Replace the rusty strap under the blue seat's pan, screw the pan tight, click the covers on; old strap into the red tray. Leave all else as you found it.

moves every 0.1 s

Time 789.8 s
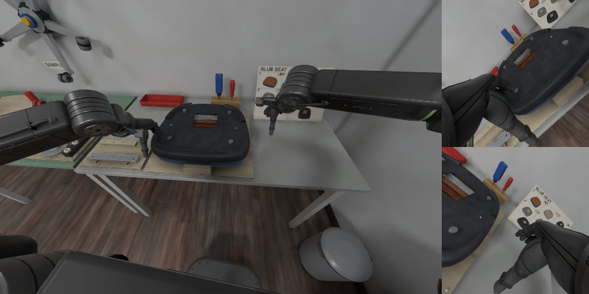C548 R543583352500600500517500599081t513490603i518589604m503590605r489590602l476588586e599529281 L445586333500600500483500401081t513510603i518411604m503410605r489410602l476412586e376550270 E509548

R501499499 L501499499
E492495
E476485
E462477
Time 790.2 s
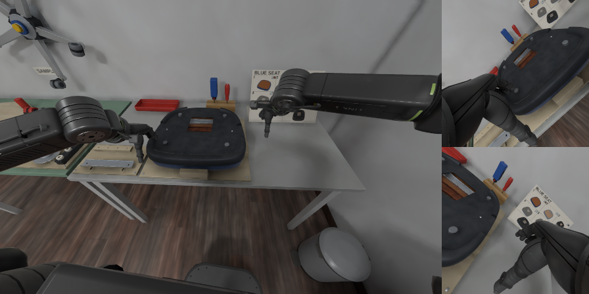C546 R537583354500600500511500599081t513490603i518589604m503590605r489590602l476588586e596529286 L439587329500600500489500401081t513510603i518411604m503410605r489410602l476412586e374550263 E506546

E463477
hold
hold
hold
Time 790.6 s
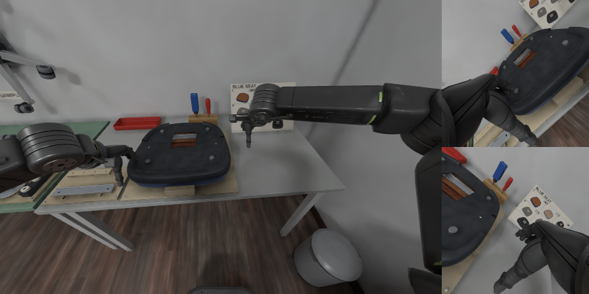C542 R523585357500600500501500600081t513490603i518589604m503590605r489590602l476588586e589531295 L429588322500600500499500400081t513510603i518411604m503410605r489410602l476412586e371552249 E500542

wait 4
R501498499 L500497499
R501491499e499492501 L500491499e500491501
R501482499e499483501 L501482499e500482501
R500473498e499475500 L501473498e500474501
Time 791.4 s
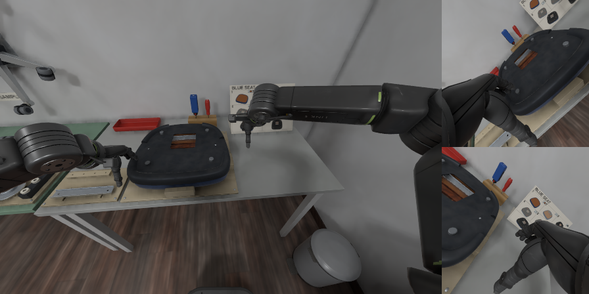C542 R523584357500600500501500600081t513490603i518589604m503590605r489590602l476588586e589531295 L429588322500600500499500400081t513510603i518411604m503410605r489410602l476412586e371552249 E500542

R501469498e499473500 L501469498e500474502
R501469498e499473500 L501469499e500473502
R501471499e500474500 L501471499e500474502
R501475499e499476501 L501474499e500474501
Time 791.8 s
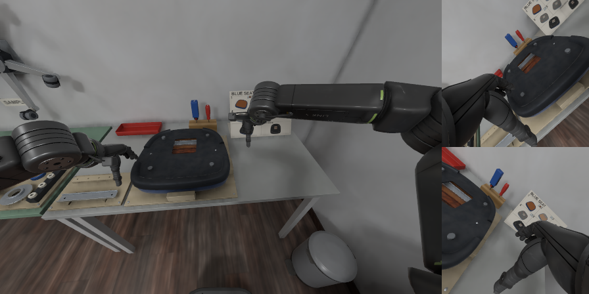C542 R523583357500600500501500600081t513490603i518589604m503590605r489590602l476588586e589530295 L429587322500600500499500400081t513510603i518411604m503410605r489410602l476412586e371551249 E500542

R501482499e499479502 L501481499e500476501
hold
hold
hold
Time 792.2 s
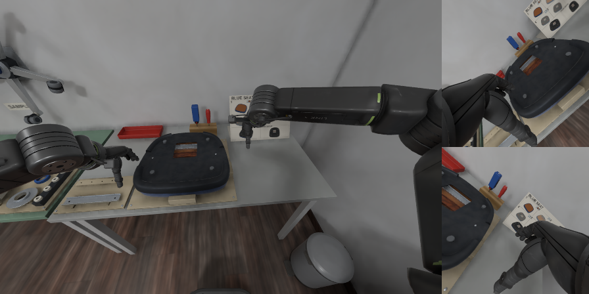C542 R523585357500600500501500600081t513490603i518589604m503590605r489590602l476588586e589531295 L429589321500600500499500400081t513510603i518411604m503410605r489410602l476412586e371552249 E500542

hold
R500498499
hold
hold
R500500498500500502500
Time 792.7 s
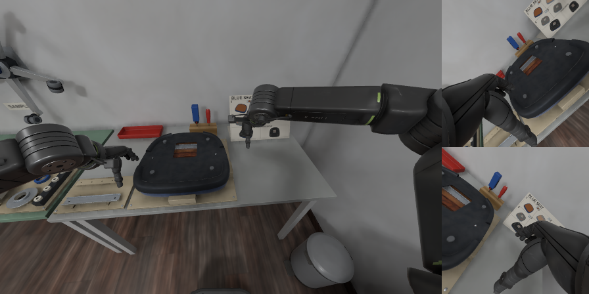C542 R523585357500600500501500600081t513490603i518589604m503590605r489590602l476588586e589531295 L429588321500600500499500400081t513510603i518411604m503410605r489410602l476412586e371552249 E500542

R496501494497502507500
R488503488493505516500e506504498
R480504481488509527500e510508497
R471501474483513537500e515512495
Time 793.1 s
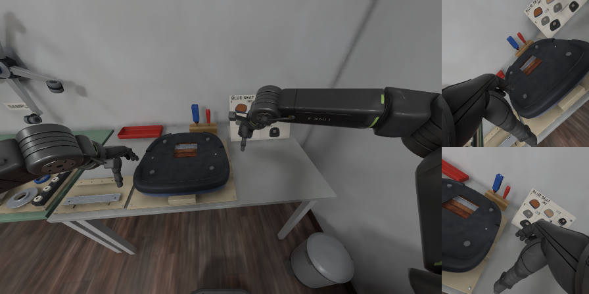C542 R517586352479597492506510599081t513490603i518589604m503590605r489590602l476588586e591532295 L429589321500600500499500400081t513510603i518411604m503410605r489410602l476412586e371552249 E500542

R465494468476518548500e519517493
R461482465468524557500e523520490
R462466465459530565500e527522486
R469448470450536571500e530524482
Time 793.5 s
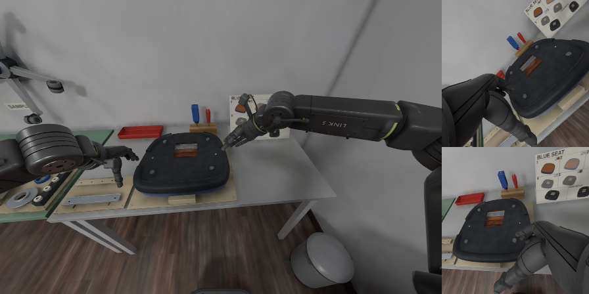C542 R502578340420555477513553584081t513490603i518589604m503590605r489590602l476588586e598538291 L429589321500600500499500400081t513510603i518411604m503410605r489410602l476412586e371552249 E500542

R482433479441540576500e532526478
R501423492432542579500e533527474
R521421506426541580500e531525472
R539428517424537578500
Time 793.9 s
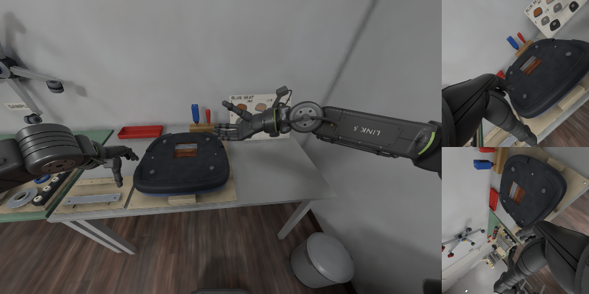C542 R501549340410462520467591523081t513490603i518589604m503590605r489590602l476588586e608545283 L429588322500600500499500400081t513510603i518411604m503410605r489410602l476412586e371551249 E500542

R551441525425534575500
R560459529426531572500
R565480529428530569500e518511475
R568500525429530566500e516508475
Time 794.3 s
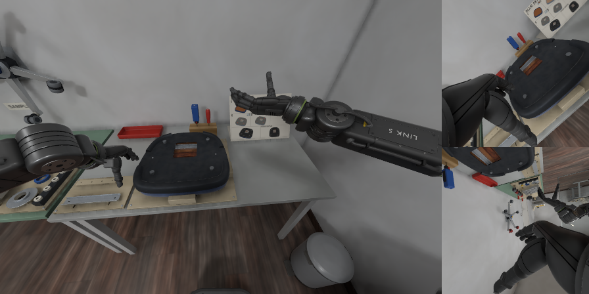C542 R523536352472457586407535487081t513490603i518589604m503590605r489590602l476588586e616549274 L429588322500600500499500400081t513510603i518411604m503410605r489410602l476412586e371552249 E500542

R567521517430530563500e515507475
R564537506431531560500e514507475
R557549493434531556500
R549557480437531550500
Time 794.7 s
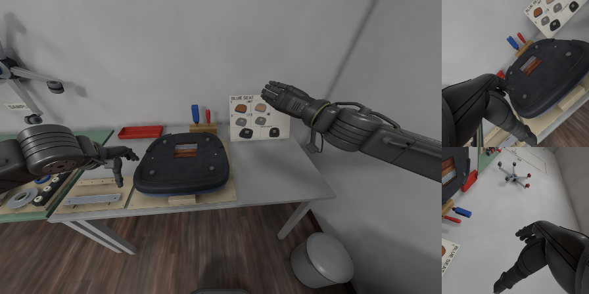C542 R546551354512531594409467523081t513490603i518589604m503590605r489590602l476588586e621552265 L429589322500600500499500400081t513510603i518411604m503410605r489410602l476412586e371552249 E500542

R539559469440531544500
R531557459444530537500
R523553453448528531500
R517547450453526525500
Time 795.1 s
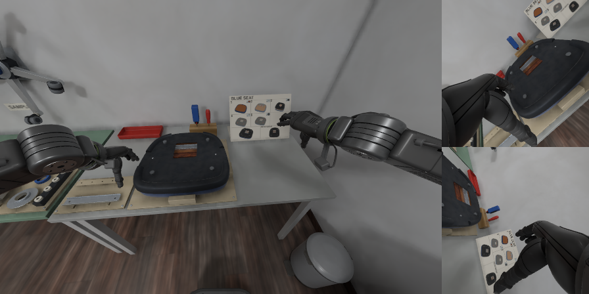C542 R556572339511586550443464574081t513490603i518589604m503590605r489590602l476588586e624553257 L429589322500600500499500400081t513510603i518411604m503410605r489410602l476412586e371552249 E500542

R512540451458523520500
R509533454464519515500
R507524461472515510500
R504516471479510506500
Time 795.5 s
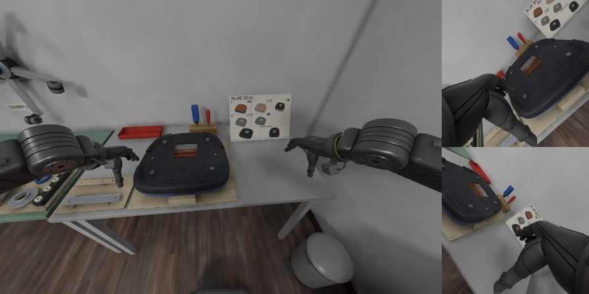C542 R558584324501599512466489593081t513490603i518589604m503590605r489590602l476588586e626553252 L429589322500600500499500400081t513510603i518411604m503410605r489410602l476412586e371552249 E500542

R502509481487506503500
hold
hold
hold
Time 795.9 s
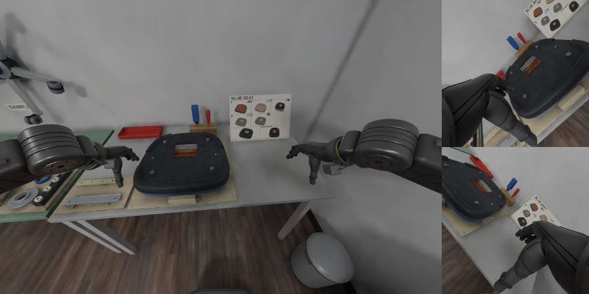C542 R559585320499600503469497595081t513490603i518589604m503590605r489590602l476588586e626553251 L429589322500600500499500400081t513510603i518411604m503410605r489410602l476412586e371552249 E500542

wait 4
R500499498
hold
hold
hold
B501501500
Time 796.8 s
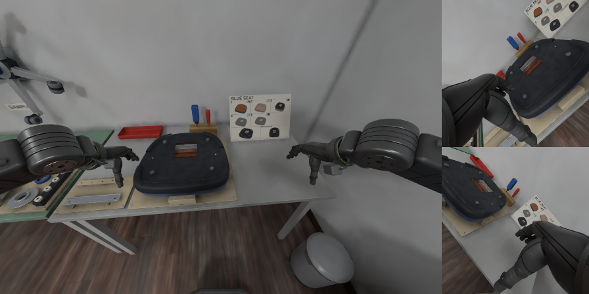C542 R559585320499600503469497595081t513490603i518589604m503590605r489590602l476588586e626553251 L429589322500600500499500400081t513510603i518411604m503410605r489410602l476412586e371552249 E500542

B505507501
B511516503
B517526505
B524534507
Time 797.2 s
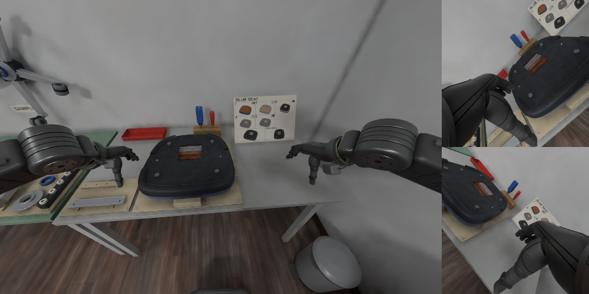C542 R558585320499600503469496595081t513490603i518589604m503590605r489590602l476588586e626553251 L428589322500600500499500400081t513510603i518411604m503410605r489410602l476412586e371552249 E500542

B529542509
B533548510
B535552510
B536553510
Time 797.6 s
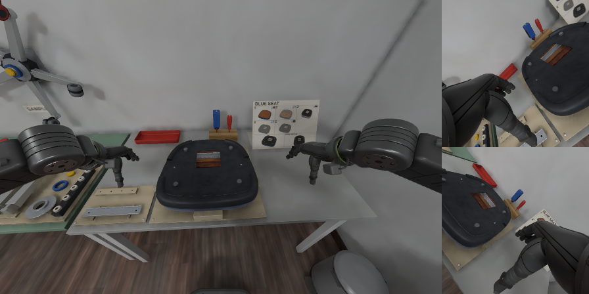C542 R559585320499600503469497595081t513490603i518589604m503590605r489590602l476588586e629553249 L429589322500600500499500400081t513510603i518411604m503410605r489410602l476412586e374552248 E500542

B536553510
B535551510
B532547510
B528541508
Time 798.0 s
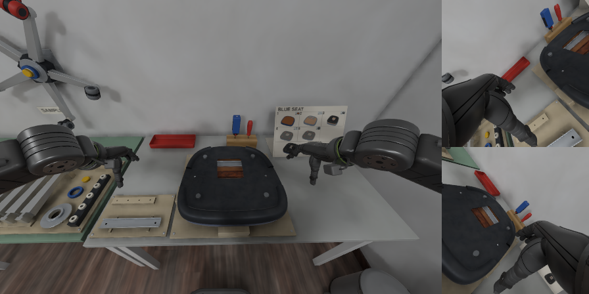C542 R559585320500600503469497595081t513490603i518589604m503590605r489590602l476588586e629553248 L429589321500600500499500400081t513510603i518411604m503410605r489410602l476412586e374552247 E500542

B523533507
B517524505
B510514503
hold
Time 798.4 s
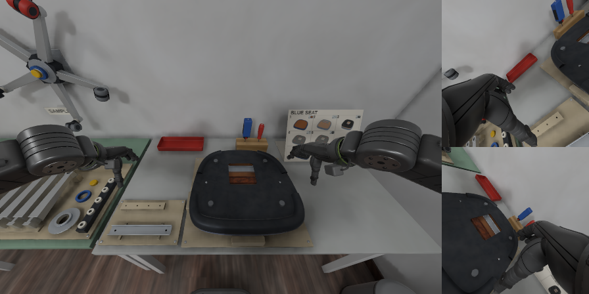C542 R559585319500600503469497595081t513490603i518589604m503590605r489590602l476588586e628553249 L430589321500600500499500400081t513510603i518411604m503410605r489410602l476412586e372551248 E500542

hold
hold
hold
R498500501
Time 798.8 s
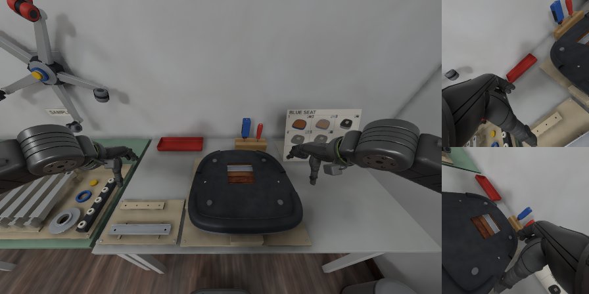C542 R559585320499600503469497595081t513490603i518589604m503590605r489590602l476588586e626553251 L429589322500600500499500400081t513510603i518411604m503410605r489410602l476412586e370552249 E500542

hold
hold
hold
hold
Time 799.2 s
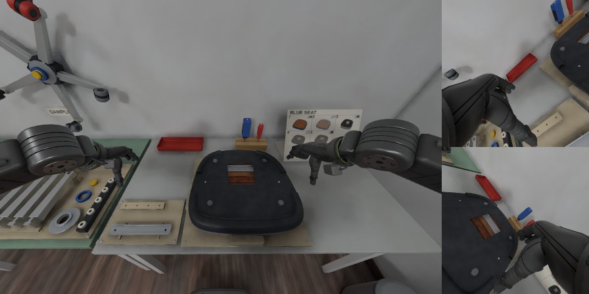C542 R559585320499600503469497595081t513490603i518589604m503590605r489590602l476588586e626553251 L429589322500600500499500400081t513510603i518411604m503410605r489410602l476412586e371552249 E500542

hold
hold
hold
hold
Li501500500r500511501l500503502
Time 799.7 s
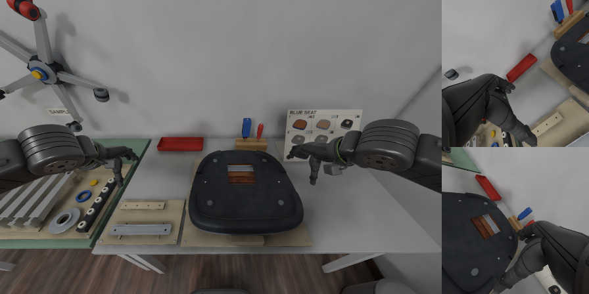C542 R559585320499600503469497595081t513490603i518589604m503590605r489590602l476588586e626553251 L429589322500600500499500400081t513510603i518411604m503410605r489410602l476412586e371552249 E500542

Li502500500m501500500r500539494l501520506
Lm502500500r501552474l505547495
Lr502542458l506552471
Lr502520460l504534461
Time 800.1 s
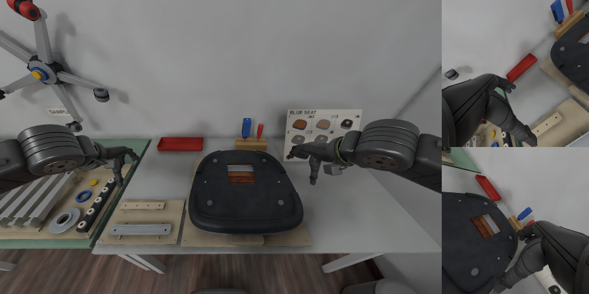C542 R559585320499600503469497595081t513490603i518589604m503590605r489590602l476588586e626553251 L429589322500600500499500400081t513510603i519411604m505410605r490456588l479447589e371552249 E500542

Lr501504477l501509470
Ll500500488
Lr500500498l501500498
Lr500500499l501500498
Ri501500500r500489501l500497502
